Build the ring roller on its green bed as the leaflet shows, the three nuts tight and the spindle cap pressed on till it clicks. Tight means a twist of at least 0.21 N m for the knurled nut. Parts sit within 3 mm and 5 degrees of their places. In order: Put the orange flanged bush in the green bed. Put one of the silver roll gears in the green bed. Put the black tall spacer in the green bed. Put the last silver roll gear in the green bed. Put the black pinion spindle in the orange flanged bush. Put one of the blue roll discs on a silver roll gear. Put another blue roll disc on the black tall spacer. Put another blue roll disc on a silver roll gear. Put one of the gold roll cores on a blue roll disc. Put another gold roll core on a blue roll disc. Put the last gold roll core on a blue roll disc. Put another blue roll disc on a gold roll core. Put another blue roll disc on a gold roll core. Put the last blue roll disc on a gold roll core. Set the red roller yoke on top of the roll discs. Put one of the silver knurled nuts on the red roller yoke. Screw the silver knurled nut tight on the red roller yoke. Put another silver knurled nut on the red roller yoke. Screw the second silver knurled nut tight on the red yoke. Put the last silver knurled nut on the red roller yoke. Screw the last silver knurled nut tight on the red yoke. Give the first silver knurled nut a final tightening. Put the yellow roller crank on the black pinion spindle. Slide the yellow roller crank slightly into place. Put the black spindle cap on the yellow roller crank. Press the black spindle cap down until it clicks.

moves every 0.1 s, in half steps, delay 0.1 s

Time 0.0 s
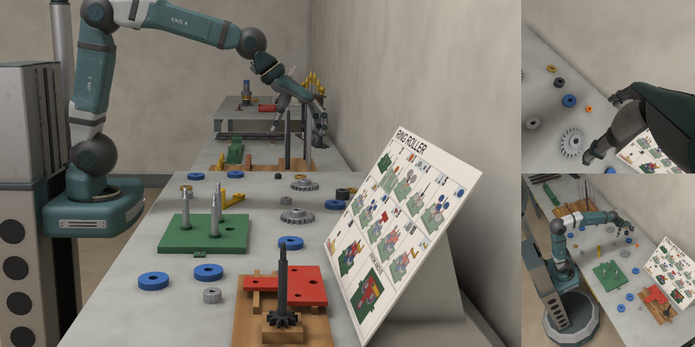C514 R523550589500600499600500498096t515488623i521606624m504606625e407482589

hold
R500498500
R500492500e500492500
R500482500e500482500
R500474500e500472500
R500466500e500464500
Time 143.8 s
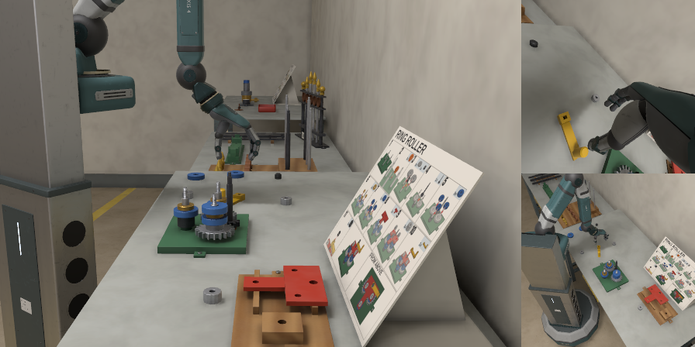C514 R483571614499600498600502507068t515505625i524588625m507589625e447429607

R466528613502466499500
R460530609502466499500
R454530608503466501500
R452530607503466501500
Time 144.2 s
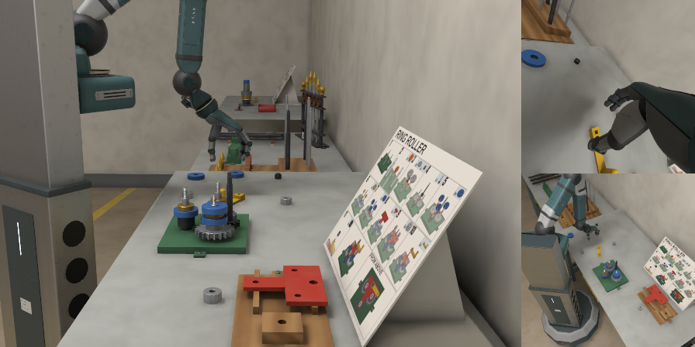C514 R476577635500600498595501530068t515505625i524588625m507589625e451435622

R448530605503466501500
R443530601502466499500
R437530597502466499500
R429530593503466501500
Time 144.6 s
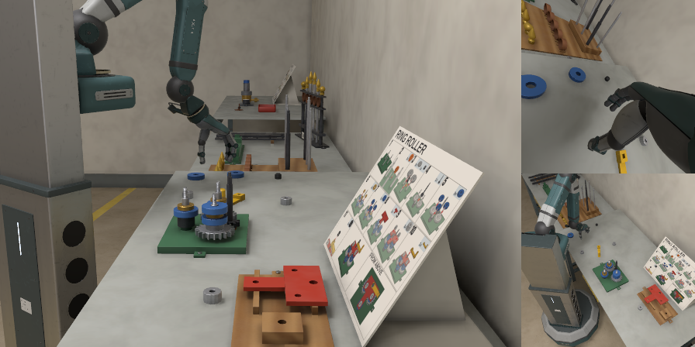C514 R466582655500600499585501552068t515505625i524588625m507589625e450441639

R425530590501466502500
R429530588501466502500
R445526588502470499500
R466522587502476499500
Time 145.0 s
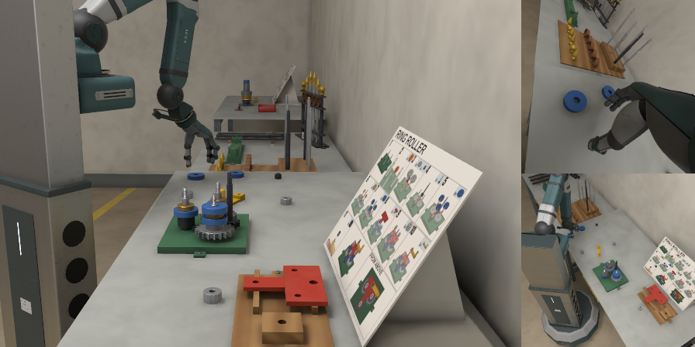C514 R453588673500600499571501571068t515505625i524588625m507589625e443447655

R479516575503482501500
R486512559501488502500
R491506533
R494502513500496500500
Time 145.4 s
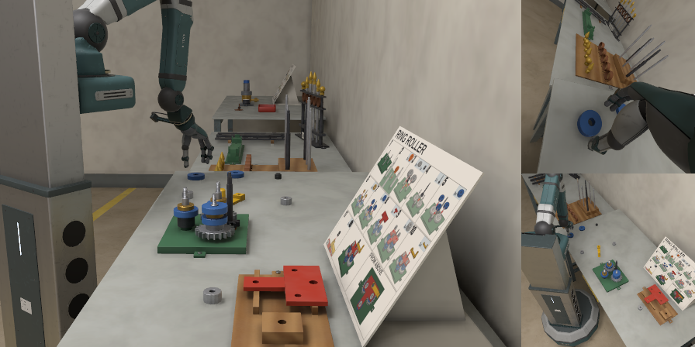C514 R449591687500600499562501579068t515505625i524588625m507589625e436450664

hold
hold
R502516503
R504532507
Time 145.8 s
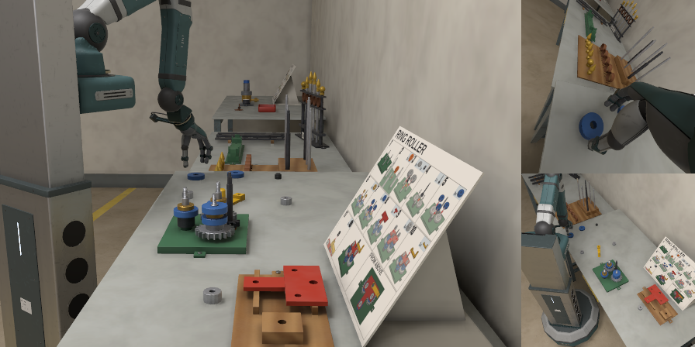C514 R448591687500600500561500579068t515505625i524588625m507589625e436450665

R503542505
R502540503
R500532500
R500522500
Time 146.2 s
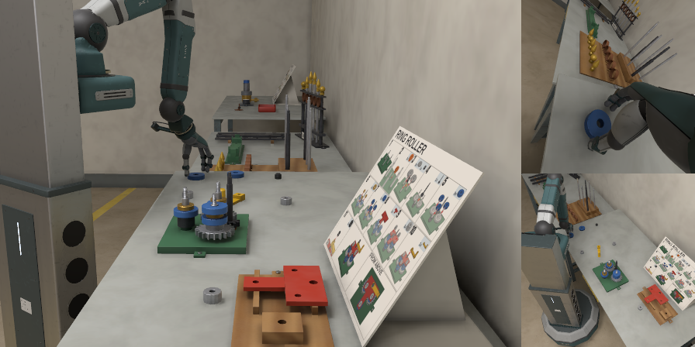C514 R449599688500600500561500579068t515505625i524588625m507589625e438458668

R499512498
R500504500
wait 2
Rt500504500i500495500m500495500
hold
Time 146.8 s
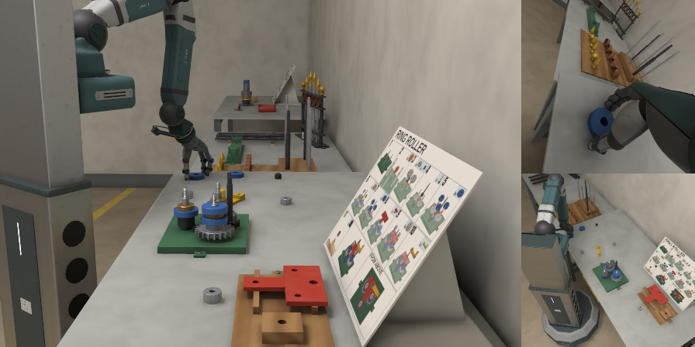C514 R449602688500600500561500579068t515505625i524588625m507589625e439461669

Rt500504500i500495500m500495500
Rt500504500i500495500m500495500
Rt500504500i500495500m500495500
Rt500504500i500495500m500495500
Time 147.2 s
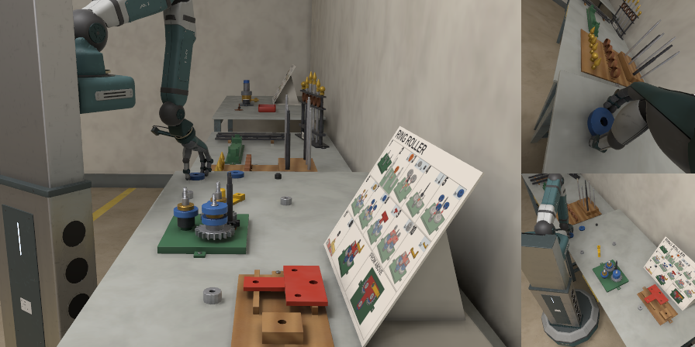C514 R449601688500600500561500579058t516509625i524582625m507583625e439461669

Rt500499500i500495500m500495500
Ri500495500m500495500
Rt499500500i500499500m500499500
Rt500508499i499499499m500498499
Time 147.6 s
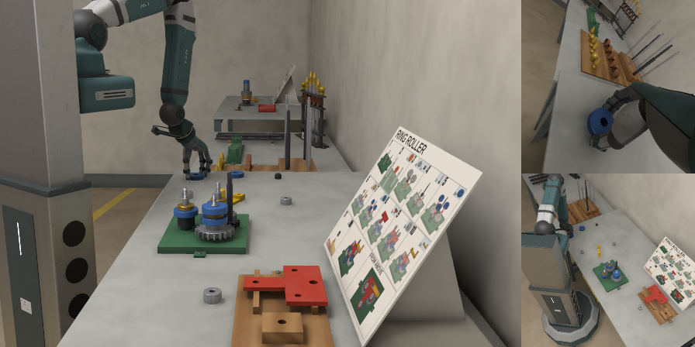C514 R449601688500600500561500579052t515509625i524576626m507577626e439461669

Rt501516498i499497499m500496498
Rt501519498i499494499m500494498
R502486499t501516498i500493499m500493498
R506462494500502500500t501516498i499491499m500491498
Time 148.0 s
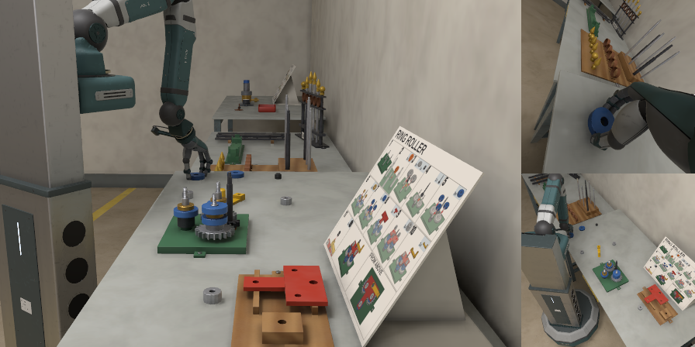C514 R449601688500600500561500579049t516513624i524577625m507578625e439461669

R517444478500508500500
R534438455500516500500
R550444436500524500500
R561456422500528500500
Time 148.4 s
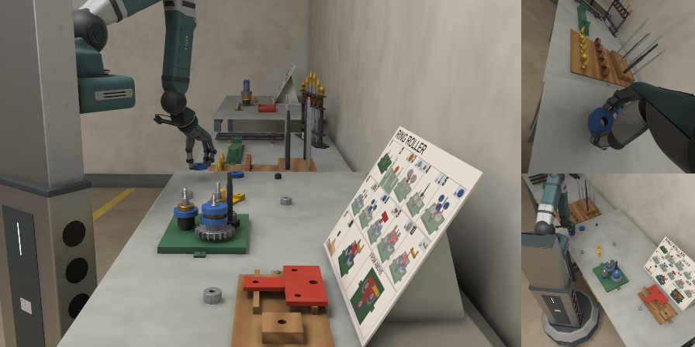C514 R454591682500600500567500574049t516513624i524577625m507577625e439451663

R566464415500532500500
R569466413500532500500
R571464412500532500500
R572464409499532498500
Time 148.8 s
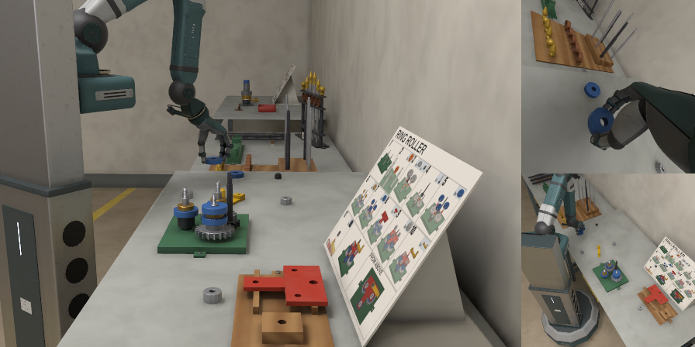C514 R467583666500600500582500558049t516513624i524577625m507577625e446443648

R571466407499532498500
R570466410500532500500
R570466410498530501500
R572466409498530501500
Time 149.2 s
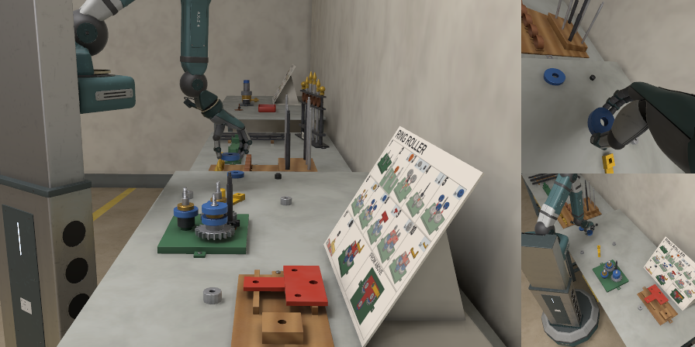C514 R482576646499600500594500535049t516513624i524577625m507577625e449435629

R571466407499528498500
R569464408499528498500
R568466414499524498500
R560470421500522500500
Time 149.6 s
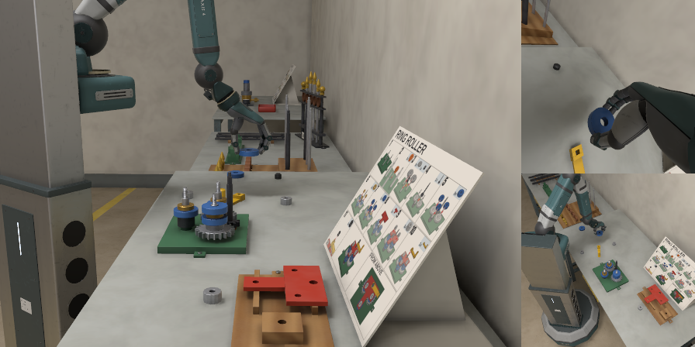C514 R495570630500600500598500518049t516513624i524577625m507577625e448431619

R551474433500518500500
R542478445499514498500
R526486461499508498500
R511492480
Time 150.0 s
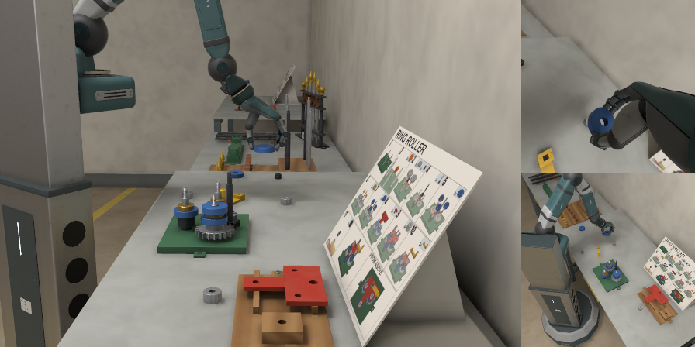C514 R504565618500600500600500507049t516513624i524577625m507577625e447429611

Rt500516498i500491499m499491498
hold
R500500500500500500500
B496500499
